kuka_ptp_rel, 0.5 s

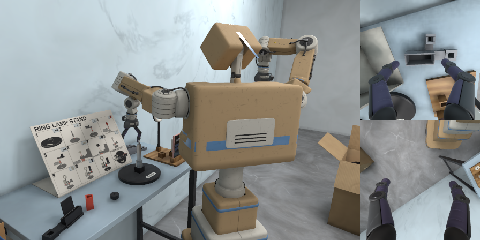R joints -21 146 45 101 -84 50 48, 353 -337 328, 0 0 -100, 0 100 0, 126, tips 0 -74 146, 0 74 147. L joints 106 30 -125 66 -66 16 -111, 512 367 67, 9 5 -100, 52 -86 0, 93, tips 0 56 146, 0 -54 147. Torso joints 426. Base. Camera -863 482 555, 93 -27 -25, -27 -96 3

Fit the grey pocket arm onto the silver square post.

R: PTP_REL {A1 -0.05, A2 0.01, A3 -0.01, A4 -0.02, A5 0.02, A6 -0.02, A7 0.00}
L: PTP_REL {A1 -1.41, A2 -0.14, A3 -0.20, A4 -0.78, A5 1.14, A6 -0.44, A7 -0.18}
L: GRIP(93.9)
